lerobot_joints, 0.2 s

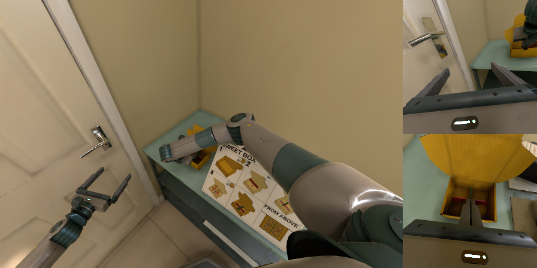R joints 71 12 -110 80 -136 93 138, 676 -159 42, 37 -55 -75, -83 -56 -1, 2. L joints 4 47 -33 109 -19 -10 -126, 626 240 130, 87 -46 -18, -48 -87 -11, 128. Torso joints 806. Base. Camera 134 -24 755, 69 -23 -69, -32 -95 0
{"right_j1.pos": 71.2, "right_j2.pos": 12.3, "right_j3.pos": -110.1, "right_j4.pos": 80.4, "right_j5.pos": -136.2, "right_j6.pos": 93.4, "right_j7.pos": 137.5, "right_grip.pos": 2, "left_j1.pos": 3.7, "left_j2.pos": 46.5, "left_j3.pos": -32.8, "left_j4.pos": 109.2, "left_j5.pos": -19.2, "left_j6.pos": -9.9, "left_j7.pos": -126.0, "left_grip.pos": 100, "t1.pos": 805.9, "forward.pos": 0.0, "left.pos": 0.0, "turn_left.pos": 0.0}

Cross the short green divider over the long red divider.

{"right_j1.pos": 71.0, "right_j2.pos": 12.1, "right_j3.pos": -110.1, "right_j4.pos": 80.0, "right_j5.pos": -136.3, "right_j6.pos": 93.2, "right_j7.pos": 137.5, "right_grip.pos": 0, "left_j1.pos": 3.7, "left_j2.pos": 46.5, "left_j3.pos": -32.8, "left_j4.pos": 109.2, "left_j5.pos": -19.2, "left_j6.pos": -9.9, "left_j7.pos": -126.0, "left_grip.pos": 100, "t1.pos": 805.9, "forward.pos": 0.0, "left.pos": 0.0, "turn_left.pos": 0.0}
